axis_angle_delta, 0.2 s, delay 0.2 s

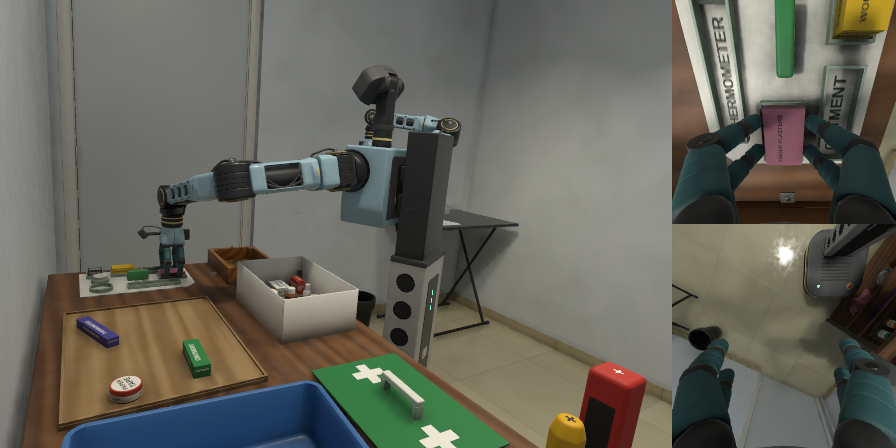R 263 -394 328, 0 0 -100, 0 100 0, 112, tips 19 -66 131, 19 66 131, -19 66 131, -19 -66 131. L 517 397 26, 0 1 -100, 86 -51 0, 43, tips 19 29 130, 19 -30 131, -19 -29 131, -19 29 131. Base. Camera -465 1237 439, 46 -87 -19, -87 -48 8

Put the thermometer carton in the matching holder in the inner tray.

right position: 0.0 0.0 0.0
left position: -0.8 1.4 3.8; rotation: 0.02 0.00 -1.00 2.0; gripper: 3.0; thumb: 0.0 -0.7 -0.1; index: 0.0 1.2 -0.2; middle: 0.0 1.2 -0.2; ring: 0.0 -1.2 -0.2
base: 0.0 0.0 0.0
